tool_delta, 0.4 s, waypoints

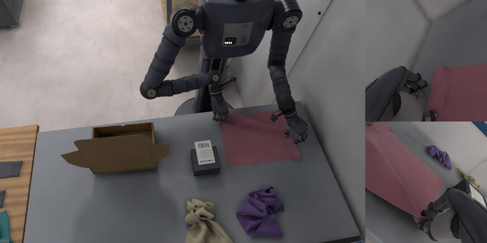R 231 1172 689, 5 99 -16, 31 -17 -94, 0, tips 17 42 124, 22 52 126, 7 47 125, -13 47 122, -27 49 109. L 572 1162 573, 11 99 -12, -67 16 72, 31, tips 15 -24 125, 21 -69 125, 4 -70 125, -12 -71 121, -28 -73 109. Base. Camera 1196, 2 87 49, 100 -3 0

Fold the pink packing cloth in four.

R500500500t502533482i497479490m497491495r500500500l500500500 L501501510500500500499t500500500i500500501m500500500r500500500l500500500 B500500500
